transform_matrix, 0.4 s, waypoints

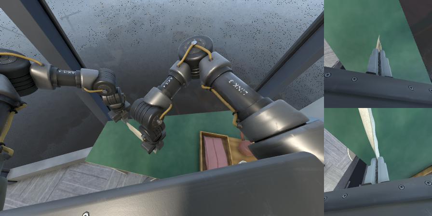R 305 -7 176, 0 0 -100, 64 -76 0, 3. L 486 147 177, 0 0 -100, 65 -76 0, 3. Base. Camera 124 -12 732, 60 -10 -79, -16 -99 0
right matrix: 0.765 0.644 -0.004 0.305 0.644 -0.765 -0.004 -0.007 -0.006 0.001 -1.000 0.176; gripper: 0.003
left matrix: 0.762 0.648 -0.001 0.486 0.648 -0.762 -0.002 0.147 -0.003 0.001 -1.000 0.177; gripper: 0.003
base: 0.000 0.000 0.000

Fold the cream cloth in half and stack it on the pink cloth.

right matrix: 0.765 0.644 -0.004 0.305 0.644 -0.765 -0.004 -0.008 -0.006 0.001 -1.000 0.176; gripper: 0.006
left matrix: 0.762 0.648 -0.001 0.486 0.648 -0.762 -0.001 0.146 -0.002 0.001 -1.000 0.176; gripper: 0.005
base: 0.000 0.000 -0.196
